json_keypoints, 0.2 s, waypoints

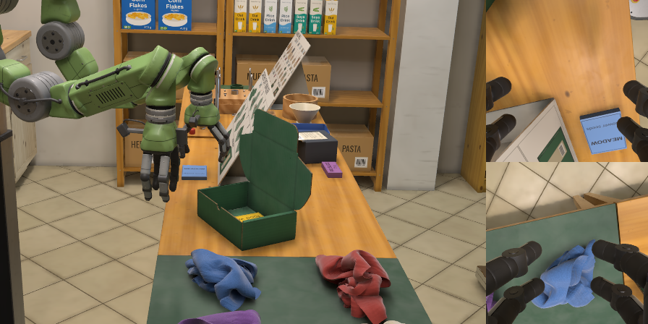R 494 -271 1044, 0 0 -100, -5 100 0, 42, tips 19 -29 147, 18 29 146, -18 29 146, -18 -29 147. L 458 226 961, 3 11 -99, -100 7 -2, 95, tips 18 56 147, 18 -56 147, -18 -55 147, -18 55 147. Base. Camera 925 -1612 1592, -18 93 -33, 98 20 3
{"right": {"points": [494.4, -270.9, 1164.0, 495.6, -301.6, 1043.9, 492.3, -239.8, 1044.0], "thumb": [18.6, -28.7, 146.8], "index": [18.4, 29.3, 146.4], "middle": [-18.4, 29.3, 146.4], "ring": [-18.4, -29.1, 146.8]}, "left": {"points": [455.2, 213.2, 1080.7, 401.0, 230.1, 960.3, 515.8, 222.4, 962.6], "thumb": [18.3, 55.5, 146.6], "index": [18.4, -55.6, 146.8], "middle": [-18.4, -55.2, 146.7], "ring": [-18.4, 55.4, 146.6]}, "base": [0.0, 0.0, 0.000]}

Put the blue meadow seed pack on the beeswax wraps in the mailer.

{"right": {"points": [494.5, -271.1, 1164.1, 495.6, -301.3, 1044.0, 492.1, -239.6, 1044.3], "index": [18.4, 29.3, 146.3], "middle": [-18.4, 29.3, 146.3], "ring": [-18.4, -29.2, 146.8]}, "left": {"points": [406.8, 327.0, 1075.2, 350.7, 312.4, 955.4, 462.0, 341.6, 955.0], "thumb": [18.3, 55.3, 146.6], "index": [18.4, -55.5, 146.8], "middle": [-18.4, -54.6, 146.5], "ring": [-18.4, 55.5, 146.6]}, "base": [0.3, -0.2, 0.000]}
